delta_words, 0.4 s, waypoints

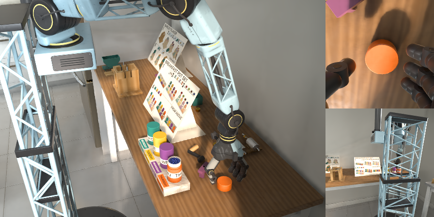R 218 910 1039, 0 100 0, 93 0 37, 75, tips 0 -50 176, 30 48 178, 0 49 178, -30 48 178. Base. Camera 969, -1 50 87, 100 3 0

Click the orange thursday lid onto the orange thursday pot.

R left 1 down 22 away 2 tipaway 0 open 1t500500500i500500500m500500500r500500500 B500500500
